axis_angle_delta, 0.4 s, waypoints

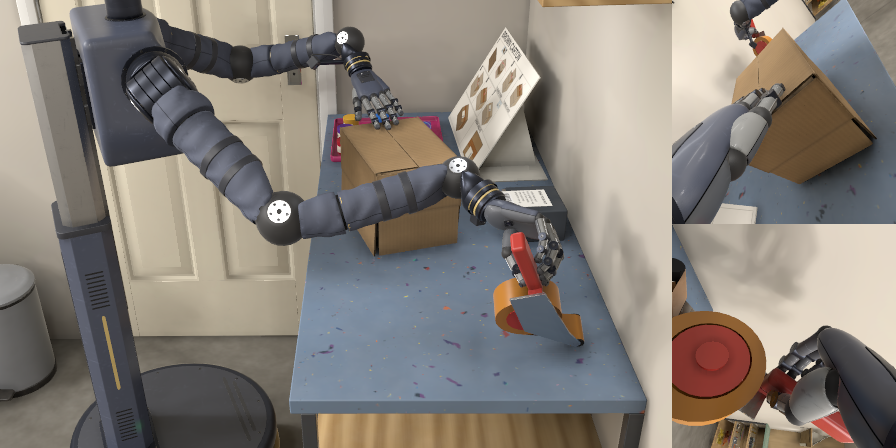R 531 -755 181, -33 -78 -53, 85 -49 19, 16, tips 17 30 124, 21 61 126, 4 60 125, -12 58 121, -27 56 109. L 565 -24 158, 8 -22 -97, 9 97 -21, 29, tips 55 -104 74, 27 -143 97, 4 -153 102, -18 -145 97, -39 -123 85. Base. Camera -130 -1658 889, 30 82 -49, 93 -36 -4

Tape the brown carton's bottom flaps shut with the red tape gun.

right position: 3.2 6.2 4.2; rotation: -0.15 0.55 0.82 23.5; gripper: 0.1; thumb: -0.3 3.0 -1.2; index: -0.1 -1.7 -0.6; middle: 0.0 -0.8 -0.3; ring: 0.0 -0.2 -0.1; little: 0.0 0.0 0.0
left position: 0.1 0.2 -0.9; rotation: 0.99 0.11 0.10 2.7; gripper: 1.4; thumb: 0.0 0.0 0.0; index: -0.1 0.5 0.5; middle: 0.0 1.0 1.0; ring: 0.0 0.0 0.0
